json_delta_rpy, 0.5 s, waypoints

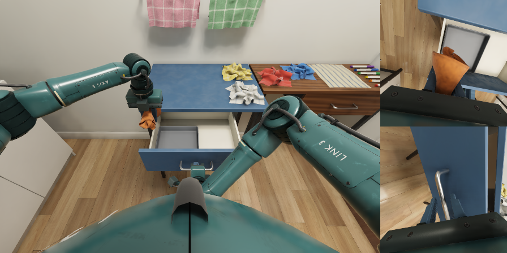R 404 -24 76, 77 1 -63, 63 0 77, 32. L 534 151 237, 0 0 -100, -1 -100 0, 27. Base. Head 0 48. Camera 108 0 665, 67 0 -74, 0 -100 0

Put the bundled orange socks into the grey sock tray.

{"right": {"position": {"x": -23.2, "y": -1.6, "z": 12.8}, "rotation": {"roll": 0.5, "pitch": 1.8, "yaw": -0.5}}, "left": {"position": {"x": 0.0, "y": 0.0, "z": 0.1}, "grip": 0.22}, "base": {"forward": 0.1, "left": 0.0, "turn_left": 0.0}, "head": {"pan": 0.0, "tilt": -0.1}}
